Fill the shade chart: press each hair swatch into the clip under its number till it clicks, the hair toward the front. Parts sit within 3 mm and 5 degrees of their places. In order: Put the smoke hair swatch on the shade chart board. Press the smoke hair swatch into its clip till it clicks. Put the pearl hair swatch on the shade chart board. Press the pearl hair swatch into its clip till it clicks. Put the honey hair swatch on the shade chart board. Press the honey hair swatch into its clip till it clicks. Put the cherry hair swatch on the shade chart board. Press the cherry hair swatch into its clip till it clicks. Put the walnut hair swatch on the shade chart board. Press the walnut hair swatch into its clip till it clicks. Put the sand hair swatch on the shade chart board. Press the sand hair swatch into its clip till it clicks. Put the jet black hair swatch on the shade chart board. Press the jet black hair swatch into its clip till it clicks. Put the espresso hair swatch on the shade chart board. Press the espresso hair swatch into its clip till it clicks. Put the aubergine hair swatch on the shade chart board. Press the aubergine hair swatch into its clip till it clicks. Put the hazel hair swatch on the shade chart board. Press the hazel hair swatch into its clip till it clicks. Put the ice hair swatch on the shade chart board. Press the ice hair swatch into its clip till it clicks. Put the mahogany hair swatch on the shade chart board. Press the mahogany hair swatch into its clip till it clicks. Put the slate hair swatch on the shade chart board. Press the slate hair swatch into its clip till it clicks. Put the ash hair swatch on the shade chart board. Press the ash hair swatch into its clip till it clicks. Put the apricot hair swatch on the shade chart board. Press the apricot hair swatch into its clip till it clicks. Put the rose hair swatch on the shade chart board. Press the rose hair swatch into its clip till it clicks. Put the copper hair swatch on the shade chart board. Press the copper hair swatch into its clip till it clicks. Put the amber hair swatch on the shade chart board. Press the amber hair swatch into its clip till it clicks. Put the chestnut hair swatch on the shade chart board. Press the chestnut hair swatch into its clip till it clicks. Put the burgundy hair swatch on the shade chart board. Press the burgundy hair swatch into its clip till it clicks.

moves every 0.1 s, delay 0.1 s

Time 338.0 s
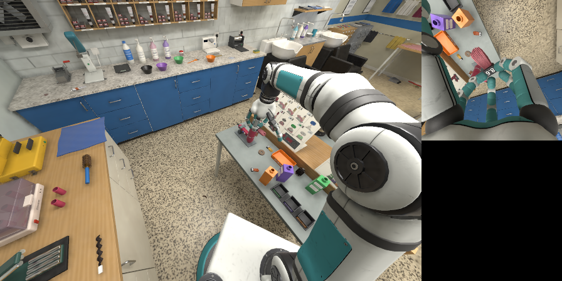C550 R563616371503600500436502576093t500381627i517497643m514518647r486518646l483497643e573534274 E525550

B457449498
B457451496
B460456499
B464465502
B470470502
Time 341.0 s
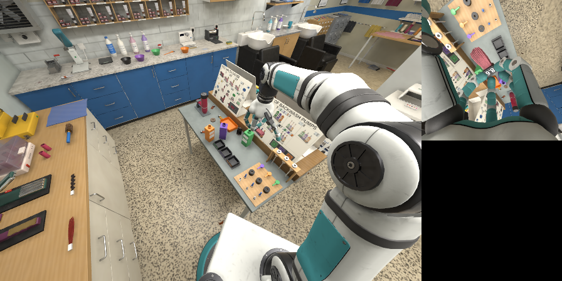C550 R555618372500600500436500577093t500381627i517497643m514518647r486518646l483497643e554536272 E525550

B507462501
B504474500
B502488500
B505493500
B512487500
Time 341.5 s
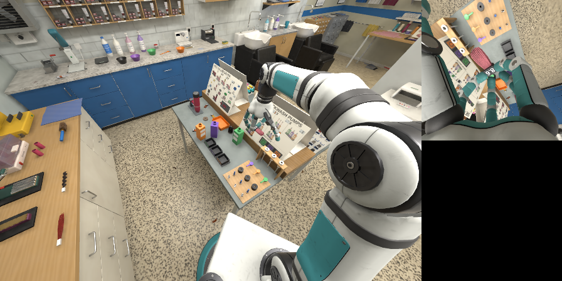C550 R554618372500600500436500577093t500381627i517497643m514518647r486518646l483497643e556536272 E525550

B521475500
B530465500
B536458500
B538454500
B538454500
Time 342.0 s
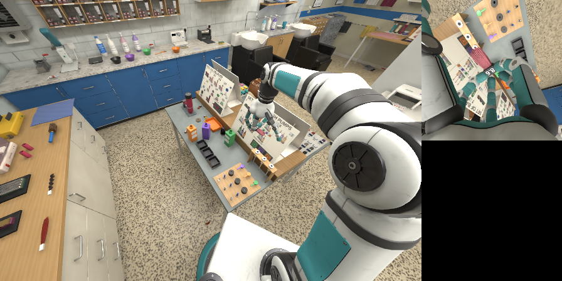C550 R555618372500600500436500577093t500381627i517497643m514518647r486518646l483497643e554536270 E525550

B536458500
B531464500
B523472500
B514483500
B506493500
